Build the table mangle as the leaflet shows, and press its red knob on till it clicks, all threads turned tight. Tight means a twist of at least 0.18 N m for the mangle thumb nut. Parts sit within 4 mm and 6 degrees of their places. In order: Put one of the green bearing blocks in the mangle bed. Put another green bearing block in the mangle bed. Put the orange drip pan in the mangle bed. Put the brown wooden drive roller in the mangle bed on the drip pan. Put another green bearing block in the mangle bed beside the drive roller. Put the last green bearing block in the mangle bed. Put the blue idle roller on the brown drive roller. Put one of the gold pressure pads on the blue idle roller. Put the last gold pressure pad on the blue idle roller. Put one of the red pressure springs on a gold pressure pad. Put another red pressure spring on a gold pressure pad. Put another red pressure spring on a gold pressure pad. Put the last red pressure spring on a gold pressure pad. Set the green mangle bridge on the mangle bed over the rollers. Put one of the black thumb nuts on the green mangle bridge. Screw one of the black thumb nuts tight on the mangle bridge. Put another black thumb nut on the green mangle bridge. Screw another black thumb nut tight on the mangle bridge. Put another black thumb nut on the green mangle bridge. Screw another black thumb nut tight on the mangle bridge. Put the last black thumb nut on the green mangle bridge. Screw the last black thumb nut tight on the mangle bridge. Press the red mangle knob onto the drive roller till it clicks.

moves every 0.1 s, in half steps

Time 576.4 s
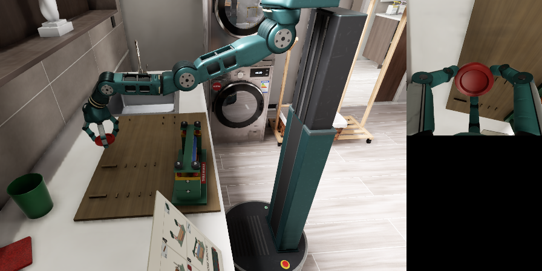C534 R400632453500600500599500488068t500458652i537521652m462522652e482574463

R500454500e500452500
R502452501e500454500
R500452500e500454500
R500454500e500454500
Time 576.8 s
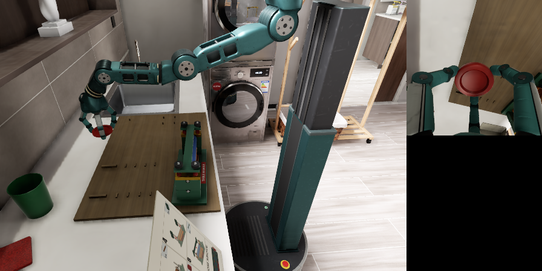C534 R400622453500600500599500488068t500458652i537521652m462522652e482564463

R500460500e498452499
R500472500e498456499
R500486500
hold
